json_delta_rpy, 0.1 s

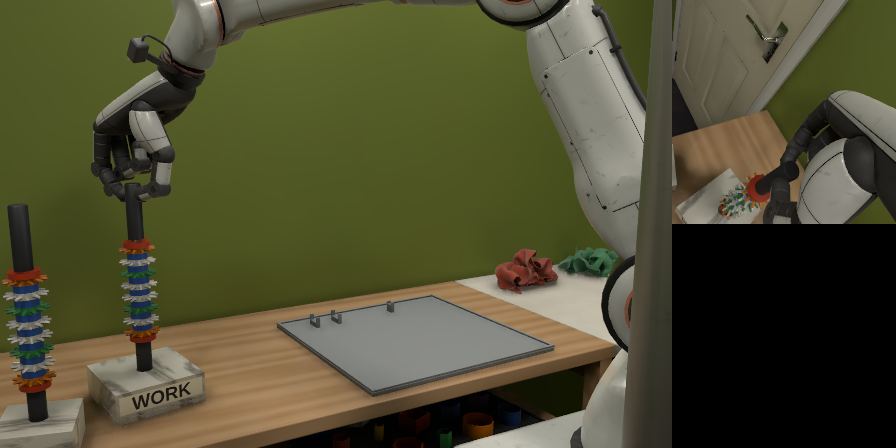R 607 440 301, -1 2 -100, 83 56 0, 7, tips 25 45 154, 25 83 157, 9 64 89, -14 62 79, -31 59 72. Base. Camera -384 588 448, 89 -42 -19, -43 -90 -1

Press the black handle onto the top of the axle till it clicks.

{"arm": {"position": {"x": -0.1, "y": 0.0, "z": -1.4}, "rotation": {"roll": 0.0, "pitch": 0.0, "yaw": -0.5}, "grip": 0.00}}
